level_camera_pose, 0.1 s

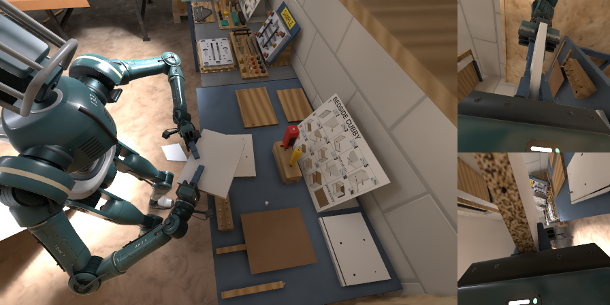R -94 682 353, 32 -1 95, 0 100 1, 16. L -114 682 406, 38 0 -93, 1 100 1, 16. Base. Camera 1712, 1 85 53, 100 -1 0
R476671338532499595500600501016 L472670351538500407501600501016 B500500500

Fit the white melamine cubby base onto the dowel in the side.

R476670339532499595500600501000 L471670351537500407501600501042
